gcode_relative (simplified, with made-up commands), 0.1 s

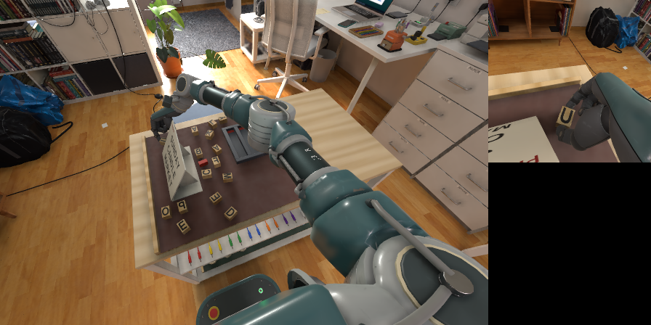R 674 70 32, -32 25 -91, 61 79 0, 17, tips 15 24 124, 15 69 125, 6 44 74, -10 40 66, -22 39 60. Base. Camera 123 -28 550, 54 -21 -81, -36 -93 0

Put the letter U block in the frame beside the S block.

G91 G1 X0.3 Y0.1 Z3.8 A0.0 B0.0 C0.0 S12.0
M100 (thumb) 0.1 1.2 0.0
